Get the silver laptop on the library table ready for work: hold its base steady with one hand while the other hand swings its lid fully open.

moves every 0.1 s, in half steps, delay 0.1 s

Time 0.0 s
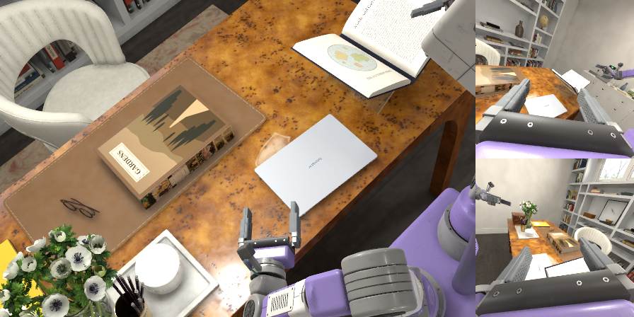C558 R564767488402507480479463590094e623725435 L470770379506507600598480496094e516709313

hold
R497510497494504500500 L496508510497500497500
R491526492489508500500 L490522524494498492500
R484544484482512501500 L485536541491498486500
R479558482475518503500 L482548552489496483500
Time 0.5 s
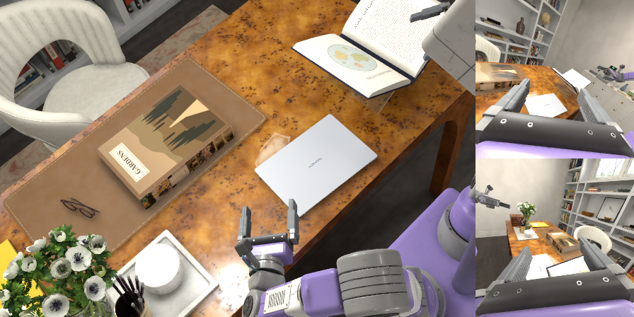C558 R563771486402506483482468593094e623725435 L469773383506509599597476497094e513709313

R479566482470520502500 L479554558486496480500
R480568480470520501500 L482556558484496479500
R479568482470520501500 L483558559486496480500
R479568482470520501500 L485558558486494480500
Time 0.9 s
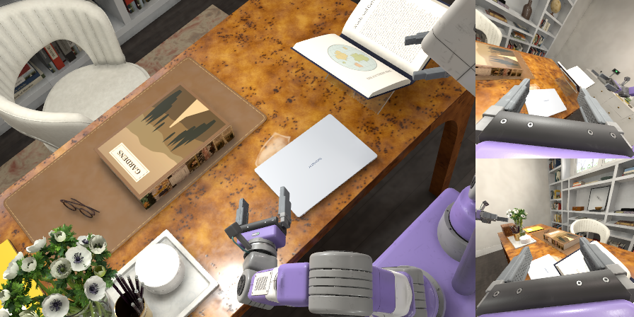C558 R558787482400501499499491600094e624727437 L465786397505520598592460503094e498714316

R477568483470520501500 L485560558486494480500
R477568483470520501500 L487560558486494480500
R479568485470518501500 L490560558484496479500
R479570487472518500500 L492560557486496480500
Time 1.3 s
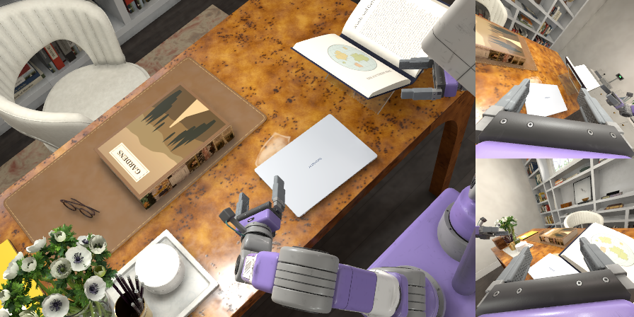C558 R553799478401501512512511599094e626731441 L462797408505528596585449510094e489718320

R477572489472520500500 L493560555486494480500
R477572489470520501500 L494562554486494480500
R477570492470520501500e514558537 L497562554486496480500
R476570496470520501500 L497562554486496480500
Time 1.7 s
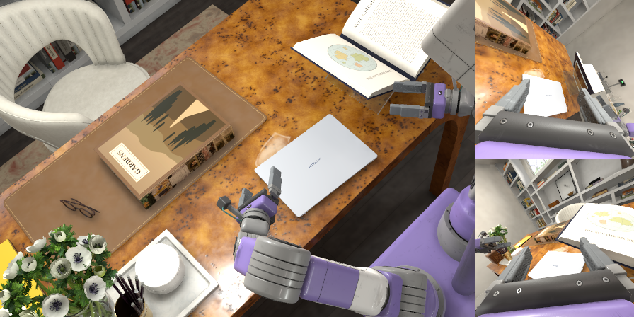C558 R549815476403504526525532591094e628741448 L461811420507537593576438519094e477725328

R475570500470520501500 L497562554486496480500
R472572503470520501500 L499562552486496480500
R469570509470520501500 L502564552486496480500
R465566516470520501500 L502564552486494480500
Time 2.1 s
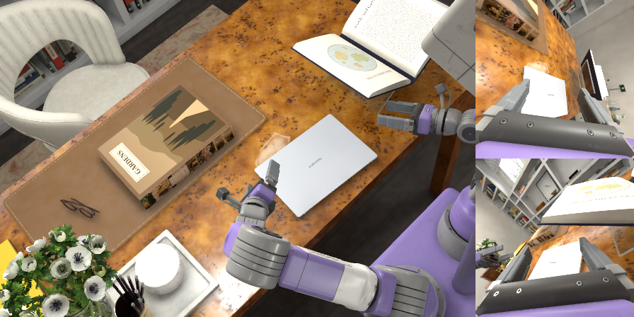C558 R542832476409510540539554575094e628759459 L461826433512546588564429528094e466737340

R459560521470520501500 L500564551486494480500
R455556526470520501500 L500564551487496479500
R449550526470520501500 L497564551490498484500
R444544526472520500500 L494564551494498492500
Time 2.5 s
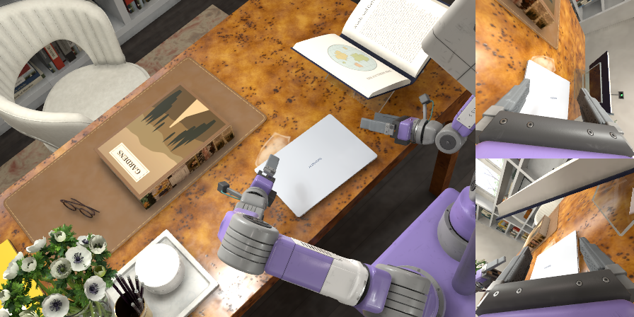C558 R532844482415519550547569555094e621771465 L461840444516552584553423537094e460749352

R449536520476518501500 L493554544
R460528511480514500500 L493540533
R477516506489508500500 L496524518
R492506503494502500500 L499510507
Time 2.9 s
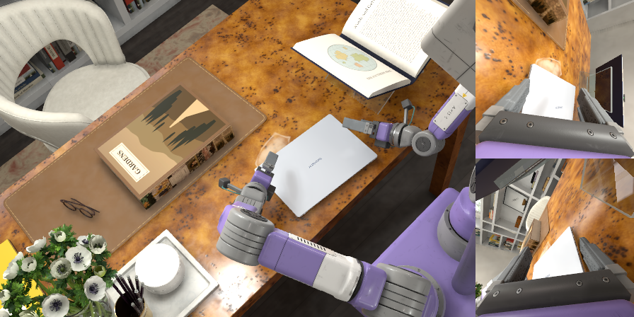C558 R523851485421526555552576539094e613777469 L459849452517552584551423538094e458759358

hold
R500498500500500500500
hold
hold
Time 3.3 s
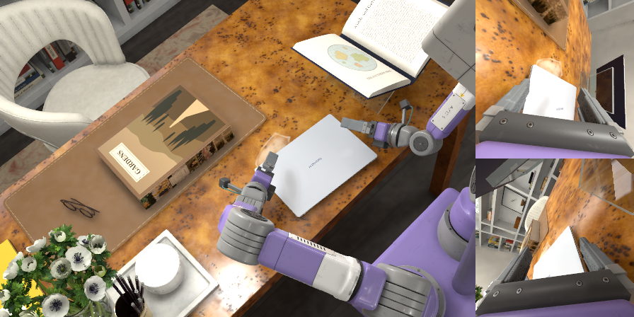C558 R523851485421526555552577538094e613776469 L459850452516552584551423538094e458759359

R499508496 L501510499
R497518486 L508526497499500501500
R493518484500502500500 L511530500
R489512486 L514520506
